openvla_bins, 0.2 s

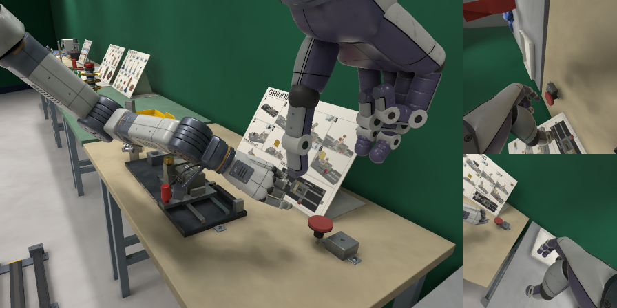R 92 -2 272, -3 92 38, 87 -16 46, 71, tips 15 4 124, 23 90 126, 6 90 125, -10 41 66, -22 39 59. L 91 91 693, 58 33 75, -64 -38 67, 47, tips 15 -5 124, 15 -89 125, 6 -44 74, -10 -40 66, -21 -39 60. Base. Camera 466, 4 -92 -38

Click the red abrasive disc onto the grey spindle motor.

128 128 128 128 128 128 189 128 128 128 128 128 128 128 128 128 128 128 128 128 128 128 156 145 112 141 124 101 124 128 128 128 128 128 128 128 128 128 128 128 128 128 128 128 128 128 128
